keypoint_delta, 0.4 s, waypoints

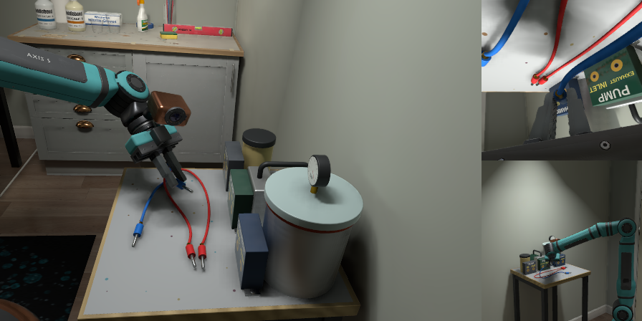R -101 424 643, 59 64 -49, 63 0 77, 14. Camera 517, 5 49 87, 100 -9 0

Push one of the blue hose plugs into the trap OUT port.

R501519524556500587520500573
